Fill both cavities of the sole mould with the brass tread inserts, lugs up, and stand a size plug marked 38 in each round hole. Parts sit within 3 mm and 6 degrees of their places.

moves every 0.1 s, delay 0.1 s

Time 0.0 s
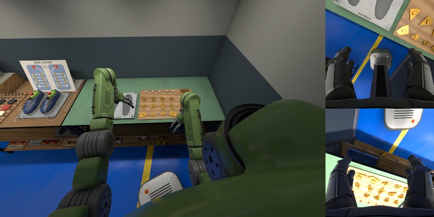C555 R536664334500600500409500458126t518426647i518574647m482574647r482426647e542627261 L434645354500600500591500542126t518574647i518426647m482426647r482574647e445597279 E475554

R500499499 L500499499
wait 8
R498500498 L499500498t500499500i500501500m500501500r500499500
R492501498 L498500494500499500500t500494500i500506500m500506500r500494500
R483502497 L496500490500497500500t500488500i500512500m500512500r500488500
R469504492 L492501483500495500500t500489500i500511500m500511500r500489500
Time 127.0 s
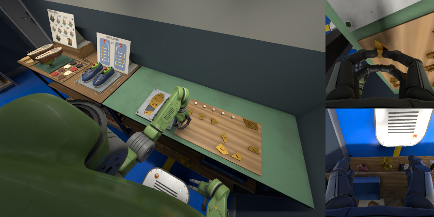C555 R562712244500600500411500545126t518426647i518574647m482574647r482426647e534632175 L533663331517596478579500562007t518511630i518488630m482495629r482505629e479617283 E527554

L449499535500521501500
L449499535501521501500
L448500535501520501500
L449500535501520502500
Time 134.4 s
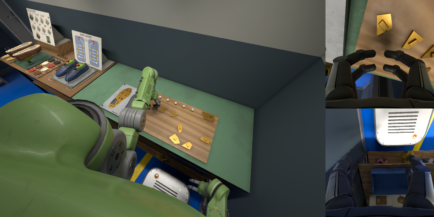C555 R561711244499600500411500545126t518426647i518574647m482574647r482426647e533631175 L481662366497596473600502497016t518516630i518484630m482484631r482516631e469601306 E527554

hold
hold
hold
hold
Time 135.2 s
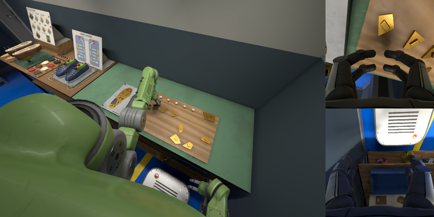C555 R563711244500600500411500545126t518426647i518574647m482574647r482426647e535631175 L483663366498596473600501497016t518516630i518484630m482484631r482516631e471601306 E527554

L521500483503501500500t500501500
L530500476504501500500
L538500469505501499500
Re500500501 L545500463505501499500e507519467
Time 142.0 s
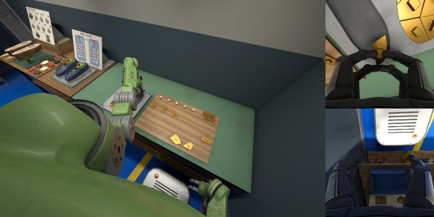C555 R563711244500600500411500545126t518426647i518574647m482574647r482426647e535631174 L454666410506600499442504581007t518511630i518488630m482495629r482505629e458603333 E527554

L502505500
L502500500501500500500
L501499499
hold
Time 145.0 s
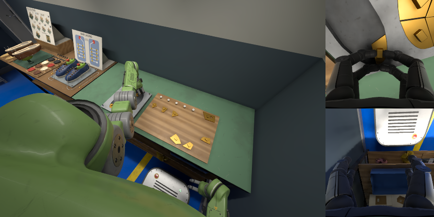C555 R563711244500600500411500545126t518426647i518574647m482574647r482426647e535631174 L453673412505600501440502580011t518513630i518486631m482493630r482507630e458604334 E527554

Lt500505500i500496500m500493500r500508500
Lt500503501i500498501m500493501
Lt500500501m500494501r500506501
Lm500497501
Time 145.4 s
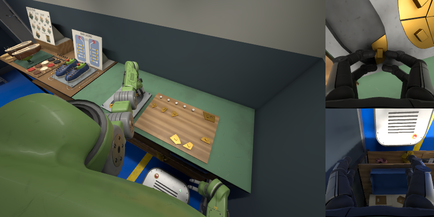C555 R563711244500600500411500545126t518426647i518574647m482574647r482426647e535631174 L453673412505600501440502580018t518517630i518483631m482486630r482514630e458604334 E527554

L500496498
L501491498
L505485495500503500500t500505500i500495499m500494500r500506500
L512482489500509500500
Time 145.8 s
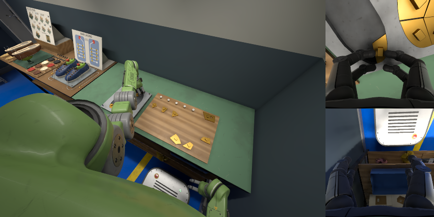C555 R563711244500600500411500545126t518426647i518574647m482574647r482426647e535631174 L454670411505600501440502580017t518516631i518483631m482484630r482516630e458604334 E527554

L522485479500516500500i500496500
L533492470500524501500t500502500
L544498461500532501500
L550499455499537500500
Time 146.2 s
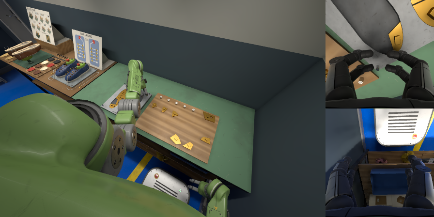C555 R563711244500600500411500545126t518426647i518574647m482574647r482426647e535631174 L465666402505600501466501594027t518521631i518479631m482479630r482521630e462610326 E527554

L552500452499539500500
L552500451499540500500
L551500451499541500500
Re500500499 L550500452499541500500e515500467
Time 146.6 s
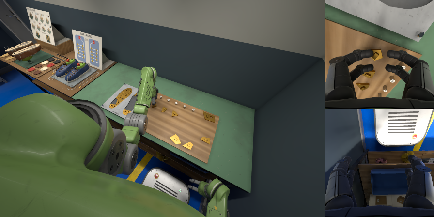C555 R563711244500600500411500545126t518426647i518574647m482574647r482426647e534631175 L484666384504600499516500599027t518522631i518479631m482479630r482521630e471618310 E527554

L549500452498541499500
L548500452498540499500
L547500453499540500500
L546500454499540500500
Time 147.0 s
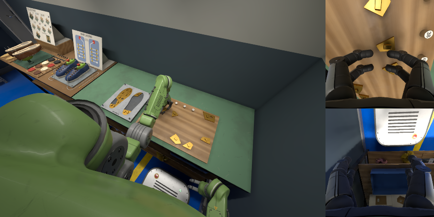C555 R562711244500600500411500545126t518426647i518574647m482574647r482426647e534632175 L508666361502600496574501567027t518522631i518479631m482479630r482521630e477618296 E527554

L546500455499540499500
L546500455499541499500
L546500457499541499500
L546500458499540499500
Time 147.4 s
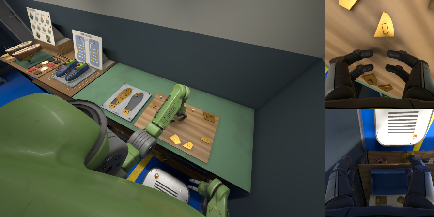C555 R562711244500600500411500545126t518426647i518574647m482574647r482426647e534632175 L528665342499600496599501512027t518522631i518479631m482479630r482521630e481617286 E527554

L545501458499540499500
L545500459499540499500
L546500461499540499500
L547500462499540499500
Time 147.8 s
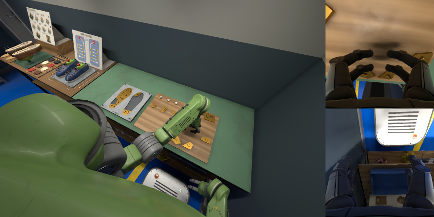C555 R562711244500600500411500545126t518426647i518574647m482574647r482426647e534632175 L547666325497600496589501454027t518522631i518479631m482479630r482521630e487615282 E527554

L543500464499537499500
L537499470499532499500
L528499478499524499500
L518500486500515499500
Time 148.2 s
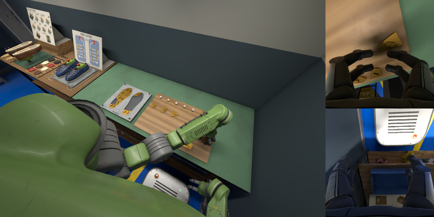C555 R562711244500600500411500545126t518426647i518574647m482574647r482426647e534632175 L564666311495600497555501416027t518522631i518479631m482479630r482521630e497612280 E527554

L509500492500509499500
L503499497
hold
hold
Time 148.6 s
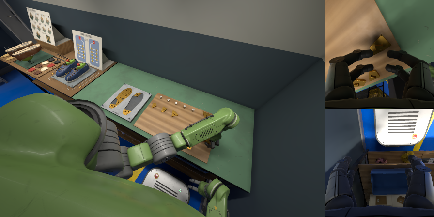C555 R562711244500600500411500545126t518426647i518574647m482574647r482426647e534632175 L568666308495600498545500411027t518522631i518479631m482479630r482521630e501610280 E527554

L499500500
hold
hold
L498501500
L498501501
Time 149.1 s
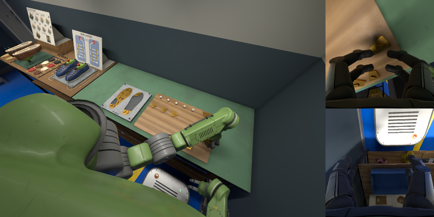C555 R562711244500600500411500545126t518426647i518574647m482574647r482426647e534632175 L568666308495600498545500411027t518522631i518479631m482479630r482521630e501611280 E527554

hold
hold
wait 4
L499503499500496499500
L499507498500493499500
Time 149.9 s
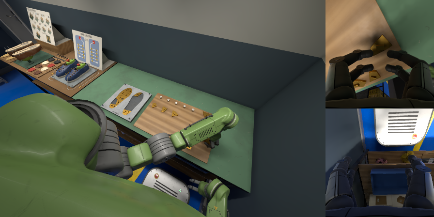C555 R562711244500600500411500545126t518426647i518574647m482574647r482426647e534632175 L568666308495600498545500411027t518522631i518479631m482479630r482521630e501611280 E527554

L499512498500492500500
L500515499500492500500t500496500i500503500m500503500r500498500
L500514500t500494500i500505500m500505500r500495500
L500509500i500505500
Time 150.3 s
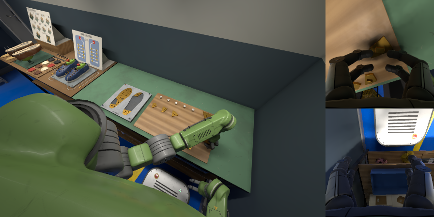C555 R562711244500600500411500545126t518426647i518574647m482574647r482426647e534632175 L568670308496600497554500416027t518522631i518479631m482479630r482521630e500614279 E527554

L499505500t500497500i500505500m500505500r500495500
L499503500t500502500i500501500m500505500r500495500
Lm500505500r500495500
L499502499m500505500r500495500
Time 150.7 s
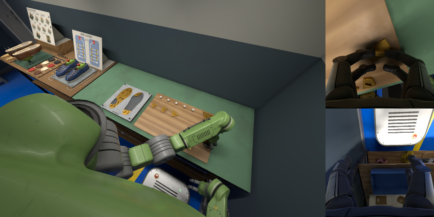C555 R562711244500600500411500545126t518426647i518574647m482574647r482426647e534632175 L569674308496600497556500417018t518517631i518484631m482485630r482515630e500615280 E527554

Lm500505500r500495500
Lm500505500r500495500
Lm500505500r500495500
Lm500505500r500495500
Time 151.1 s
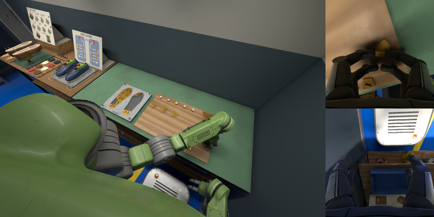C555 R562711244500600500411500545126t518426647i518574647m482574647r482426647e534632175 L569674308496600497556500417019t518518630i518484630m482491631r482509630e500615279 E527554

Lt500496499i500504499m500503498r500497498
Lt500492497i500510495m500509493r500492494
Lt500488494i500516491m500514489r500486489
Li500517491m500514490r500486490
L499500500t500489495i500518491m500516490r500484490
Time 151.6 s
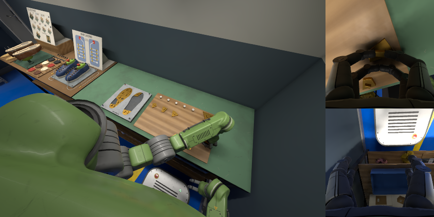C555 R562711244500600500411500545126t518426647i518574647m482574647r482426647e534632175 L569674308496600497556500417015t518516629i518484629m482494629r482506629e500615279 E527554

L499495500
L498488500500499500500
L494479502500495500500t500489494i500518490
L488475504500490500500
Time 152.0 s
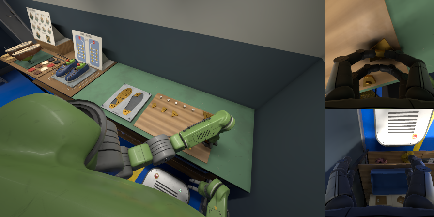C555 R562711244500600500411500545126t518426647i518574647m482574647r482426647e534632175 L568671308496600497557500418015t518515630i518485630m482494630r482506630e500614279 E527554

L479480508500482500500
L470489511500474500500
L462496516500466500500
L456499520500461501500
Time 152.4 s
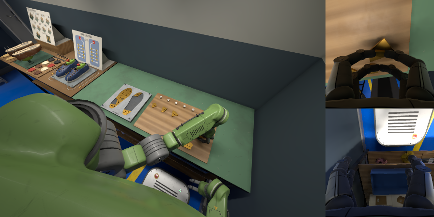C555 R562711244500600500411500545126t518426647i518574647m482574647r482426647e534632175 L558664312498600496580499440015t518515630i518485630m482494630r482506630e494614279 E527554

L454499522500458501500
L454499522500457501500
L455500523500457501500
L455500525500457501500
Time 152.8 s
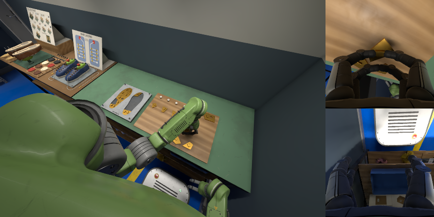C555 R562711244500600500411500545126t518426647i518574647m482574647r482426647e534632175 L539664321501600495600499498015t518515630i518485630m482494630r482506630e482618277 E527554

L454500526500458501500
L454500526500458501500
L454500527499457501500
L453500528499457502500
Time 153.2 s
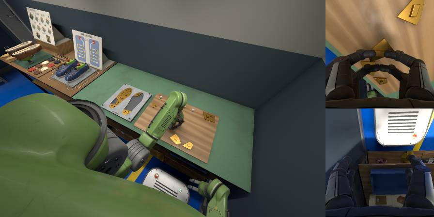C555 R562711244500600500411500545126t518426647i518574647m482574647r482426647e534632175 L522664331503600496586499551015t518515630i518485630m482494630r482506630e474621276 E527554

L452499530500458502500
L451499530500457501500
L450499530500457501500
L450500530500458501500
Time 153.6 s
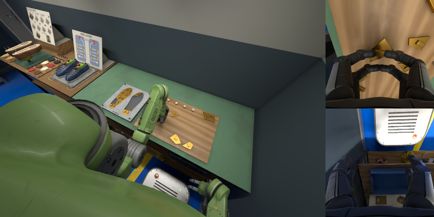C555 R563711244500600500411500545126t518426647i518574647m482574647r482426647e534632175 L499664346505600497531501595015t518515630i518485630m482494630r482506630e470623278 E527554

L449500530500458501500
L447499531501457502500
L446499531501457502500
L445499530500457501500
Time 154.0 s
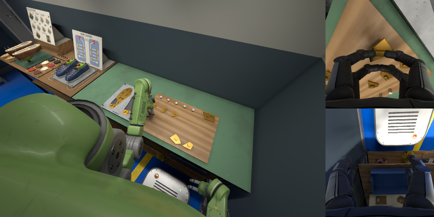C555 R563711244500600500411500545126t518426647i518574647m482574647r482426647e534632175 L477664359505600500468501595015t518515630i518485630m482494630r482506630e467625285 E527554

L444499529500457501500
L444499529500457501500
L443498528501458501500
L442498527501458501500
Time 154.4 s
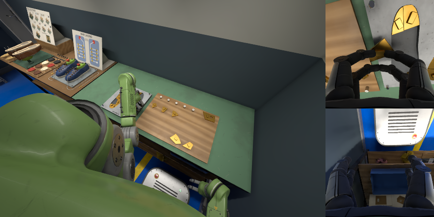C555 R563711244500600500411500545126t518426647i518574647m482574647r482426647e534631175 L453664372504600502418502557015t518515630i518485630m482494630r482506630e461626296 E527554

L442498526501457501500
L442498525501457501500
L441498523500457501500
L442497522501458501500
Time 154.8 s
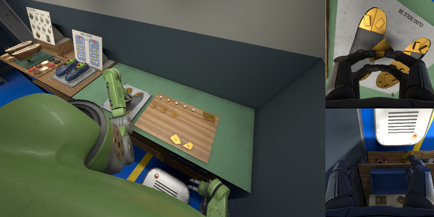C555 R563711244500600500411500545126t518426647i518574647m482574647r482426647e535631175 L431664382502600504400502505015t518515630i518485630m482494630r482506630e451624309 E527554

L448497519501461501500
L455498516501466501500
L466500512501474501500
L477503507502482501500
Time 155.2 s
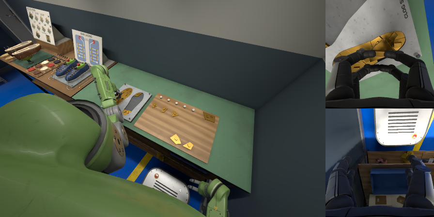C555 R563711244500600500411500545126t518426647i518574647m482574647r482426647e535631174 L407665391500600503416502446015t518515630i518485630m482494630r482506630e440617319 E527554

L488505503502491501500
L496506501501497501500
L500504499
hold
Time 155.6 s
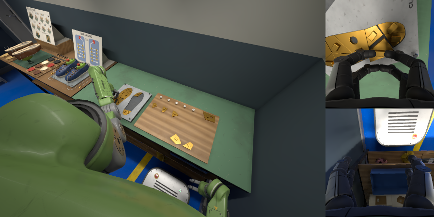C555 R563711244500600500411500545126t518426647i518574647m482574647r482426647e535631175 L402668393498600504423501436015t518515630i518485630m482494630r482506630e436615321 E527554

hold
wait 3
L501498498
L501497498
hold
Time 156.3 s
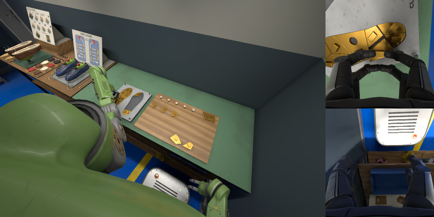C555 R563711244500600500411500545126t518426647i518574647m482574647r482426647e535631174 L402668392498600505423501436015t518515630i518485630m482494630r482506630e437615321 E527554

L501498499
hold
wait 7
L501503498500501499500
L501507499501503499500
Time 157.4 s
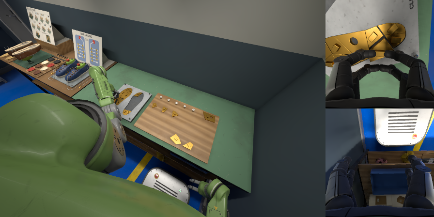C555 R563711244500600500411500545126t518426647i518574647m482574647r482426647e535631174 L402668392498600505423501436015t518515630i518485630m482494630r482506630e437615321 E527554

L500508499
L500506499
hold
L501500498
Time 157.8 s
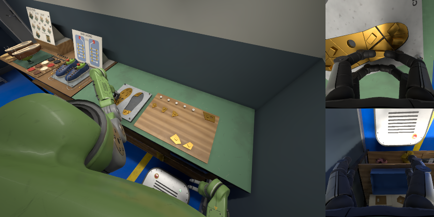C555 R563711244500600500411500545126t518426647i518574647m482574647r482426647e535631174 L402671393499600505421503439015t518515630i518485630m482494630r482506630e437616320 E527554

hold
hold
hold
L500499499
L500501499
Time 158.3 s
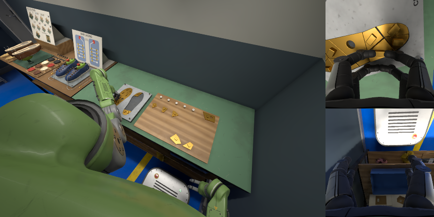C555 R563711244500600500411500545126t518426647i518574647m482574647r482426647e535631174 L402672392499600505421503439015t518515630i518485630m482494630r482506630e437617320 E527554

L500502499
L500501499t500491495i500514492m500512492r500488492
Lt500497499i500505498m500505498r500496498
L501499498t500501500i500500501m500499500r500501500
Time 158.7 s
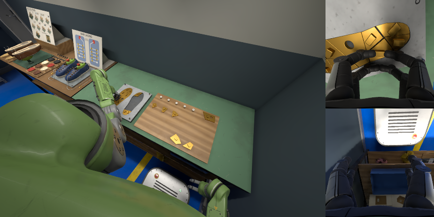C555 R563711244500600500411500545126t518426647i518574647m482574647r482426647e535631174 L402673393499600505421503438015t518515630i518485630m482494630r482506630e437617320 E527554

Lt500501500i500499500
Lt500502500i500499500m500498500r500502500
Lt500502499i500498499m500498499r500502499
Lt500506500i500495499m500493500r500507500
Lt500506500i500492499m500488500r500511500
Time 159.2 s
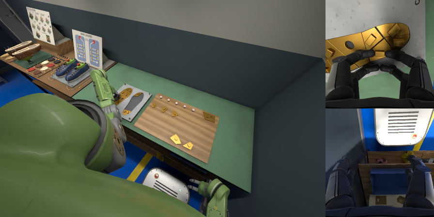C555 R563711244500600500411500545126t518426647i518574647m482574647r482426647e535631175 L402673392499600505421503438020t518518630i518482631m482492630r482508630e437617320 E527554

L500499499t500504502i500495500r500510501
Lt500502501i500500501
L500498499t500501501i500503500
L501494499
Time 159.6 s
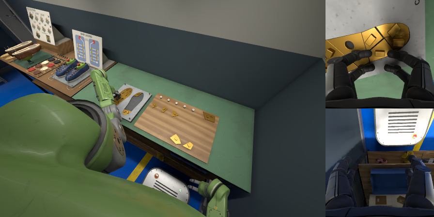C555 R563711244500600500411500545126t518426647i518574647m482574647r482426647e535632175 L402673392499600505421503438030t518522631i518477631m482481630r482519630e437617320 E527554

L502488499t500495500i500503500m500502500r500498500
L509483498t500496499i500502499r500498499
L519482497t500493497i500507497m500507497r500493497
L533488496500499500500t500500499i500501500m500501500r500499500
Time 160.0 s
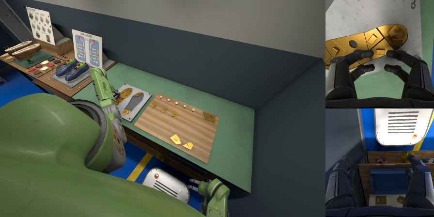C555 R563711244500600500411500545126t518426647i518574647m482574647r482426647e535632174 L404669392499600505421503438024t518520631i518480630m482482630r482518630e438617320 E527554

L544495495499498500500t500497499i500506498m500506498r500494498
L553499494499498500500t500500502i500499502m500498502r500502502
L560500493499498500500
L562500492499497500500t500501501
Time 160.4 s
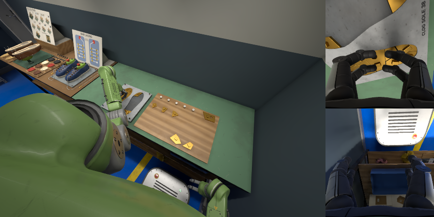C555 R563711244500600500411500545126t518426647i518574647m482574647r482426647e535632175 L421666390499600505423502437016t518517630i518485629m482486629r482514629e447622316 E527554

L562499492499497500500
L562499493499498500500m500499500r500501500
L562500493499498500500
L561499493500498500500
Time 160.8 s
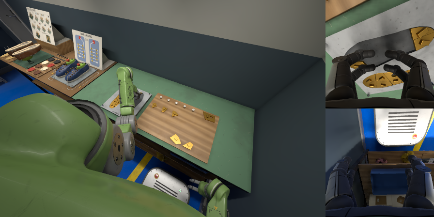C555 R563711244500600500411500545126t518426647i518574647m482574647r482426647e535632175 L445666388498600505425501434019t518518631i518483631m482483631r482517631e459626312 E527554

L559500492500498500500
L552499493499498500500
L543499494499498500500
L529499496
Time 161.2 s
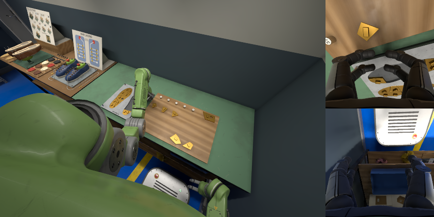C555 R563711244500600500411500545126t518426647i518574647m482574647r482426647e534632175 L473666385496600504427500431019t518518631i518483631m482483631r482517631e469628310 E527554

L517500497
L508499498
hold
hold
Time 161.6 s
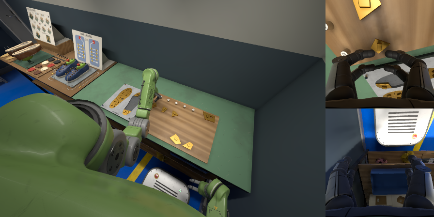C555 R562711244500600500411500545126t518426647i518574647m482574647r482426647e534631175 L482666384496600503428499431019t518518631i518483631m482483631r482517631e472628310 E527554

hold
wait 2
L499499500
hold
hold
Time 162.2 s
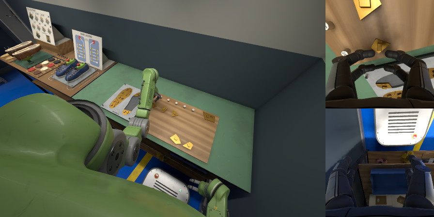C555 R563711244500600500411500545126t518426647i518574647m482574647r482426647e534631175 L482666384496600503428500431019t518518631i518483631m482483631r482517631e472628310 E527554

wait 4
L500503499
L501507499
L501512499500501500500
L501515499t500497500i500503500m500503500r500497500
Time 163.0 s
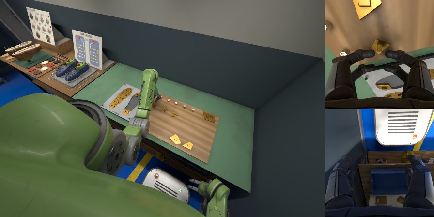C555 R563711244500600500411500545126t518426647i518574647m482574647r482426647e534631175 L482667384496600503428500431019t518518631i518483631m482483631r482517631e472628310 E527554

L500513499t500494500i500505500m500505500r500495500
L500509499501501499500i500505500m500505500r500495500
L500505499t500496500i500505500m500505500r500495500
L500503499500500500500t500502500i500502500m500505500r500495500
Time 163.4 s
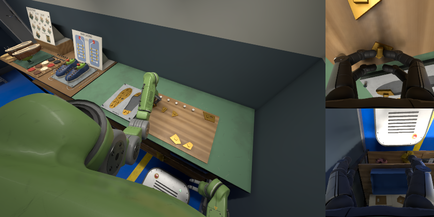C555 R563711244500600500411500545126t518426647i518574647m482574647r482426647e534631174 L482673384497600503427500432011t518513631i518486631m482487631r482513631e472630309 E527554

Li500500499m500505500r500495500
Lm500505500r500495500
Lm500505500r500495500
Lt500496498i500506497m500505496r500495496
